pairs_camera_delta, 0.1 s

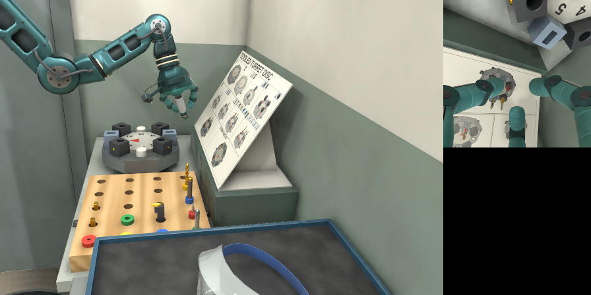R -112 -114 1032, 15 59 79, -24 -75 61, 32, tips 0 -25 152, 21 12 152, -20 12 152. Base. Camera 1387, 6 -91 -42

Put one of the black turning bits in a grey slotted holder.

position x=-3 y=+11 z=-14 rotation rx=-11.8 ry=-15.0 rz=-7.5 grip=+5 thumb thumb_x=+0 thumb_y=-2 thumb_z=+0 index index_x=+3 index_y=+2 index_z=+0 middle middle_x=-3 middle_y=+1 middle_z=+0 | base forward=+0 left=+0 turn_left=+0.0
